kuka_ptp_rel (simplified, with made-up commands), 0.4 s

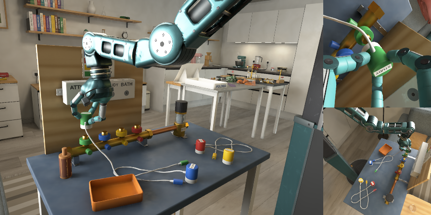R joints 47 40 56 0 -107 0, 462 -413 165, 34 -36 -87, 59 -64 49, 31, tips 0 -21 149, 22 13 151, -22 13 150. Torso joints 813. Base. Camera 388 324 395, -23 -94 -25, -97 22 6

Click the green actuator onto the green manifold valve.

PTP_REL {A1 -0.26, A2 0.62, A3 -3.26, A4 0.04, A5 2.63, A6 0.27}
GRIP(16.2)
SET_thumb({thumb_x 0.0, thumb_y -0.1, thumb_z 1.0})
